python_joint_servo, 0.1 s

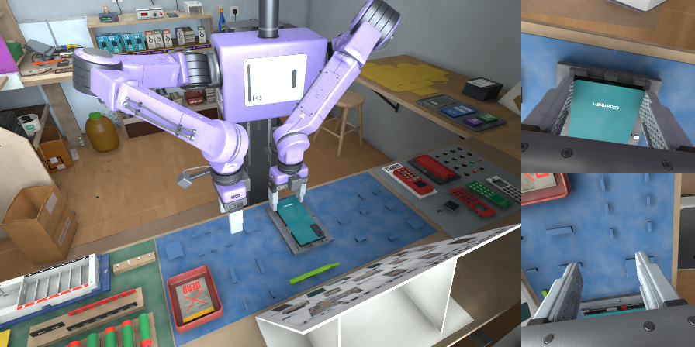R joints 117 51 58 107 76 90 105, 490 -229 115, 0 0 -100, -99 -13 0, 61. L joints 126 -9 45 100 -34 -50 94, 398 -49 34, 0 0 -100, -12 99 0, 76. Torso joints 729. Base. Camera 955 -294 618, -75 22 -62, 28 96 0
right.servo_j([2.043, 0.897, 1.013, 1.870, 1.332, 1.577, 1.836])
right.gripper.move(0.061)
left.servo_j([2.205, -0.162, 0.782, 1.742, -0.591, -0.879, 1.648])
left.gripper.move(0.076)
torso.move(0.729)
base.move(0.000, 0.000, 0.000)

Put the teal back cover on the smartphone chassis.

left.servo_j([2.200, -0.167, 0.778, 1.739, -0.594, -0.874, 1.648])
left.gripper.move(0.086)
